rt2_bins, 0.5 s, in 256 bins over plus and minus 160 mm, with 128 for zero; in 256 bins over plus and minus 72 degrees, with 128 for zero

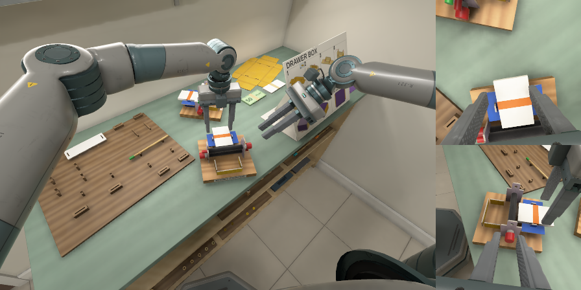R 526 -276 130, 5 71 -71, 100 -7 0, 28. L 628 -151 79, 0 0 -100, -9 -100 0, 70. Base. Camera 131 -23 578, 63 -16 -76, -24 -97 0

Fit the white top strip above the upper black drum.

0 128 128 128 128 128 128 200 144 219 137 128 128 106 127 128 128 128
